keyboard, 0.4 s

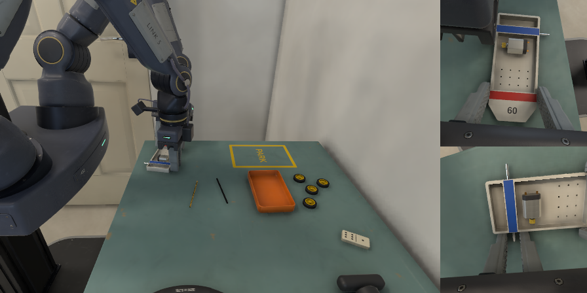R -100 376 548, 0 100 -1, 12 1 99, 15. L -131 371 642, -6 87 -50, -99 0 12, 60. Camera 390, 2 50 86, 100 -4 0

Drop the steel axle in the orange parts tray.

R> x15 L> x10
